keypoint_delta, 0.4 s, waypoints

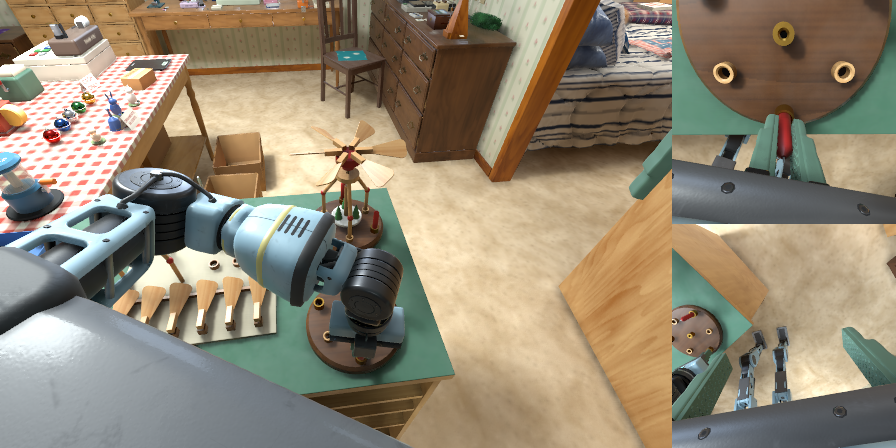R 384 209 239, 0 100 0, 93 0 -38, 110. L 47 555 228, 0 100 -1, 99 0 -12, 13. Base. Camera 616, 0 71 70, 100 0 0

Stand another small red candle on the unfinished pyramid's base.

R500499500500501501500501501 L499502500515500499489500501 B500500500
